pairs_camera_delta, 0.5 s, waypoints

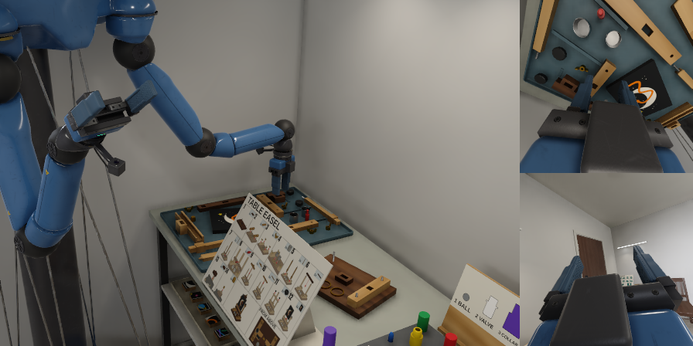R -221 -125 881, 64 -32 -70, -64 28 -72, 94. L 75 57 1963, -4 92 39, -60 29 -75, 48. Base. Camera 943, 3 -92 -40

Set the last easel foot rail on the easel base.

R: position x=+0 y=+0 z=+0 | L: position x=-48 y=+20 z=+93 rotation rx=-0.4 ry=+23.8 rz=+10.0 | base forward=+0 left=+0 turn_left=+0.0
